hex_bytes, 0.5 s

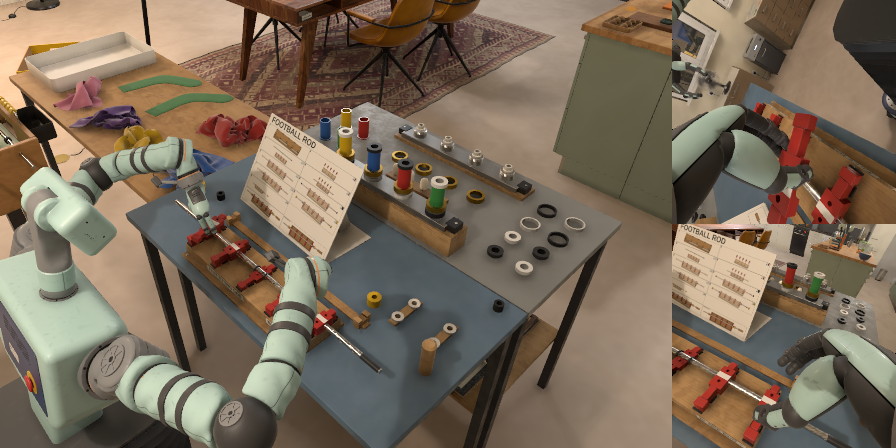R -64 856 839, -40 85 33, 69 5 72, 49, tips 13 9 104, 18 70 105, 3 70 105. L -331 919 1098, 13 98 12, -48 -5 87, 24, tips 19 -21 105, 17 -56 105, 3 -58 105. Base. Camera 1089, 0 64 77, 100 0 0

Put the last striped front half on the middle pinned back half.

8B087094C9E33C61D7645800800800800800800800800800802804800800800800E3F800800800800800800800800800800800800
